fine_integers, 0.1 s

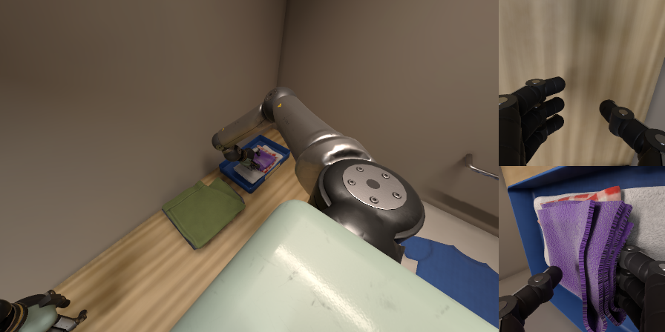R 511 -562 832, 1 -70 -71, 0 71 -70, 40, tips 0 -30 145, 23 28 146, 0 28 146, -23 28 146. L 469 263 903, 14 0 -99, 99 -1 14, 36, tips 0 28 145, 23 -26 147, 0 -26 146, -23 -26 147. Base. Head -48 48. Camera 108 -59 1495, 44 -50 -75, -74 -67 0
51102,-56187,83240,-37,28992,-11947,4041,0,-2976,14468,2303,2769,14631,0,2834,14617,-2303,2821,14633,46906,26284,90316,21635,21350,1503,3649,0,2794,14478,2303,-2595,14669,0,-2624,14649,-2303,-2626,14656,0,0,0,-8382,8388

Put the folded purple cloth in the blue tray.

51075,-55920,83230,-80,29091,-11872,4010,0,-2928,14458,2303,2768,14622,0,2843,14610,-2303,2765,14639,46908,26281,90317,21639,21352,1512,3610,0,2761,14471,2303,-2619,14671,0,-2701,14649,-2303,-2637,14650,-1,1,-1,-8364,8382
